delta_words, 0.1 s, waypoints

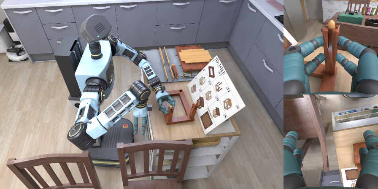R -9 838 563, 0 100 0, 6 0 100, 112, tips 19 -66 131, 19 66 131, -19 66 131, -19 -66 131. L 162 960 717, 37 15 -92, -93 0 -38, 17, tips 19 17 130, 19 -17 130, -19 -18 131, -19 16 130. Base. Camera 1076, 0 75 66, 100 0 0

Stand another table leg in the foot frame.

R right 2 down 1 near 1 tipaway 0 L right 1 down 12 near 1 tipaway 1 tipleft 1 close 15t500476488i500536478m500537478r500465478 B500500500
